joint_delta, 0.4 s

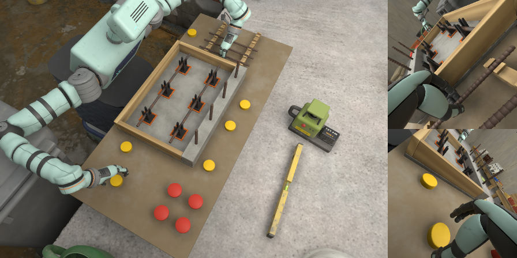R joints 132 134 -105 110 156 -86 -39, 437 -452 240, 1 0 -100, 50 87 0, 66, tips 12 0 105, 18 78 106, 3 78 106. L joints 92 99 -61 106 157 -82 -41, 529 285 228, 0 0 -100, -1 100 0, 5, tips 13 -28 104, 18 -46 105, 4 -45 106. Torso joints 31. Base. Camera 844 -593 1217, -22 41 -88, 88 48 0

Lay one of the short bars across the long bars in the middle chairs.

R500500500500500500500499t500500500i500500500m500499500 L506502504499506490508495t501491498i500504499m500504498
